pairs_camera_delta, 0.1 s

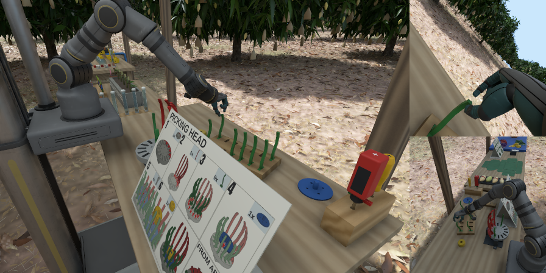R 72 -103 929, 22 73 64, 65 -61 46, 10, tips 13 23 104, 13 56 105, 5 36 62. Base. Camera 479, 0 -89 -46

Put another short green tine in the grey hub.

position x=+3 y=+10 z=+8 rotation rx=+0.0 ry=+0.4 rz=+0.1 grip=-5 thumb thumb_x=+0 thumb_y=+4 thumb_z=+0 index index_x=+0 index_y=-5 index_z=+0 middle middle_x=+0 middle_y=+0 middle_z=+0 | base forward=+0 left=+0 turn_left=+0.0
